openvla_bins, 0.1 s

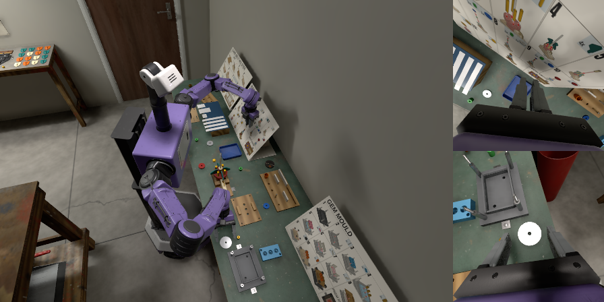R -5 409 1116, 10 96 27, -97 16 -18, 74. L 135 -160 1384, 3 57 82, 68 59 -44, 13. Base. Camera 1171, 4 -63 -78

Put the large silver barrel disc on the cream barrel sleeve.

129 133 130 128 128 128 199 128 128 128 128 128 128 35 128 128 128
